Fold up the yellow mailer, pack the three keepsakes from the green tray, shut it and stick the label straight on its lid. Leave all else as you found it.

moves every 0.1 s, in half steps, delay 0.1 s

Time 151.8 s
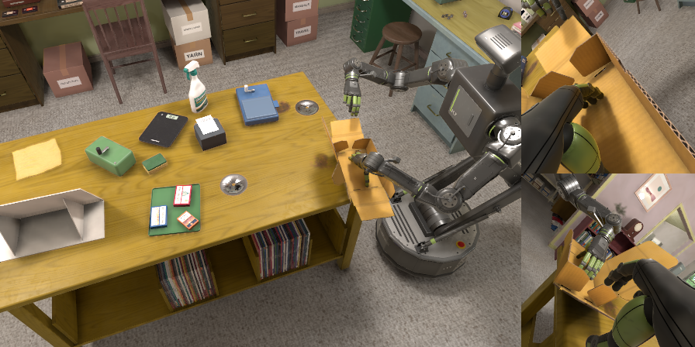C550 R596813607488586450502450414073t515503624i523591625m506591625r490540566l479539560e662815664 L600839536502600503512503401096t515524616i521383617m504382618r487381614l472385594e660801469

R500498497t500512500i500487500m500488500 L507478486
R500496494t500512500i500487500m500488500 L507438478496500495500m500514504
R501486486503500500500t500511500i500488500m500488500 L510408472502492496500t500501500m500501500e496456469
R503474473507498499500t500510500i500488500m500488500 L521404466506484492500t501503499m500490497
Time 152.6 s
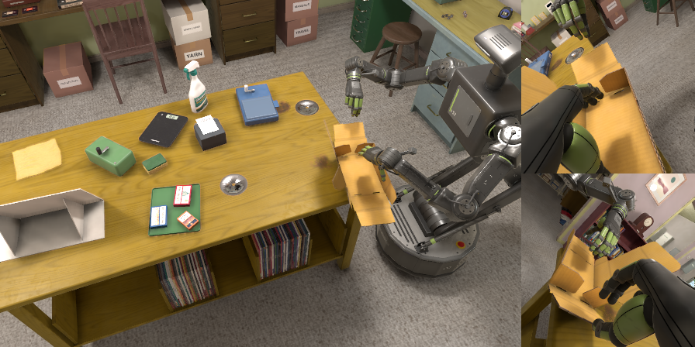C550 R596805594491591460503460408021t515527625i524563625m506563625r490540566l479539560e652811661 L612813521513598514533510406096t515524616i521383617m504382619r487381614l472385594e670793451

R507480422516498497500t500504500i500497500m500497500 L569484424515470484500
R507486422516498497500t500504500i500499500 L569494424515470484500
R507494420516498497500t500504498i500497499m500497499r500500499 L570502423517472483500
R508500421516498497500t500501500i500499500m500499500 L572508424517472483500
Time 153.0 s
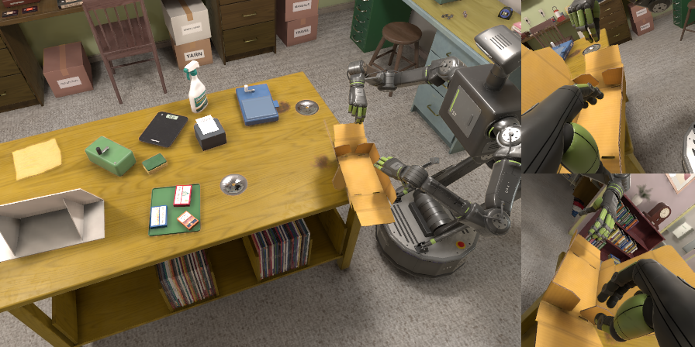C550 R597803577494596472503472404011t515534624i524559625m506560625r490540566l479539560e641807652 L628811505519594530555516418096t515524616i521383617m504382618r487381614l472385594e694792437

R508506424514498498500t500501500 L570514425515472484500e624458453
R507514425514498498500t500499501 L569520430517472486500
R506526428516498497500 L558522442514476488500
R506536434516498497500 L541522456509482489500
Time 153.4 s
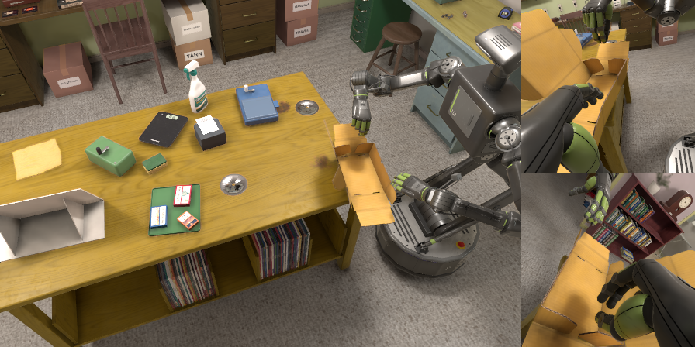C550 R599806563496598482504483402011t515534624i524559625m506559625r490540566l479539560e635806643 L641814492520588544571518432096t515524616i521383617m504382618r487381614l472385594e714784431

R505548445516498497500 L521512479505490493500
R502558456516498497500
R501566470516498497500 L501498502
R501568483514498498500
